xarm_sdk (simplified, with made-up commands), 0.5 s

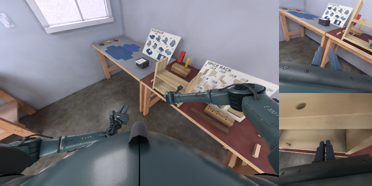R 583 -276 845, 62 -41 -68, -55 -83 0, 6. L 464 101 878, 95 -25 -19, -25 -97 0, 20. Base. Head 0 49. Camera 107 0 1432, 66 0 -75, 0 -100 0
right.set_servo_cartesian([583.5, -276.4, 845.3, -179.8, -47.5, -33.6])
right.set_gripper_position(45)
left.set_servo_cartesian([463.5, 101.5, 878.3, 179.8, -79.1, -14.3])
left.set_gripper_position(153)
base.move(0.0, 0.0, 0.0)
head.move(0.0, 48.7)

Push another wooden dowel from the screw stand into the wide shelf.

right.set_servo_cartesian([583.1, -276.2, 838.8, -179.8, -47.5, -33.7])
right.set_gripper_position(0)
left.set_servo_cartesian([463.6, 101.6, 878.3, 179.8, -79.1, -14.3])
base.move(-0.1, 0.0, 0.0)
head.move(-0.1, 48.6)
